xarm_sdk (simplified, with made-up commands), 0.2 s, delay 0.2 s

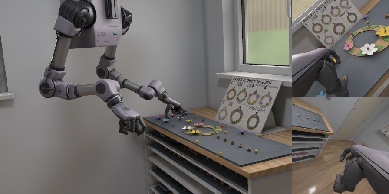R 305 -290 149, 0 0 -100, 99 -15 0, 22, tips 15 21 109, 23 73 110, 5 43 74, -11 40 66, -27 37 59. L 258 386 60, 0 0 -100, -84 -54 0, 32, tips 16 -14 110, 24 -79 111, 5 -43 74, -11 -40 66, -27 -38 59. Base. Camera 904 -1498 519, -40 90 -16, 92 39 -7
right.set_servo_cartesian([305.1, -290.4, 149.4, -179.9, -0.2, 81.6])
right.set_gripper_position(199)
right.move_thumb(14.9, 20.7, 108.9)
right.move_index(23.3, 72.8, 109.8)
right.move_middle(5.0, 43.5, 73.9)
right.move_ring(-11.3, 39.9, 65.9)
right.move_little(-27.0, 37.5, 59.1)
left.set_servo_cartesian([257.6, 385.6, 59.6, 179.8, -0.1, -57.2])
left.set_gripper_position(286)
left.move_thumb(15.5, -14.0, 110.4)
left.move_index(23.8, -79.1, 111.4)
left.move_middle(5.0, -43.5, 73.9)
left.move_ring(-11.3, -40.2, 65.8)
left.move_little(-27.1, -37.7, 59.2)
base.move(0.0, 0.0, 0.0)

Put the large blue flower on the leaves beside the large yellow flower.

right.set_servo_cartesian([305.1, -290.1, 149.3, -179.9, -0.1, 81.6])
right.set_gripper_position(197)
right.move_thumb(15.0, 21.0, 108.9)
right.move_index(23.2, 72.1, 109.8)
right.move_middle(5.0, 43.5, 74.0)
right.move_ring(-11.5, 40.0, 65.3)
right.move_little(-27.5, 38.0, 58.6)
left.set_servo_cartesian([189.0, 450.9, 56.8, 180.2, 0.0, -42.0])
left.set_gripper_position(285)
left.move_thumb(15.6, -14.0, 110.5)
left.move_index(23.7, -79.1, 111.4)
left.move_middle(5.0, -43.5, 74.0)
left.move_ring(-11.5, -40.2, 65.9)
left.move_little(-27.3, -37.6, 58.7)
base.move(0.0, 0.1, 0.0)
